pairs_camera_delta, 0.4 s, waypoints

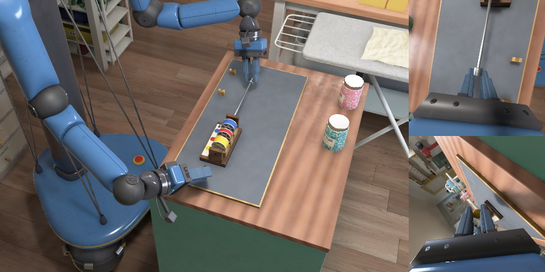R -1 101 1273, 80 -12 59, -49 43 76, 20. L 152 -188 1545, 7 93 37, -90 -9 42, 18. Base. Camera 1069, 0 -68 -73

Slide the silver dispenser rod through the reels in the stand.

R: position x=+10 y=-12 z=+25 rotation rx=-0.4 ry=-0.2 rz=+0.2 grip=-19 | L: position x=+0 y=+0 z=+0 rotation rx=-0.1 ry=+0.0 rz=+0.0 grip=-18 | base forward=+0 left=+0 turn_left=+0.0
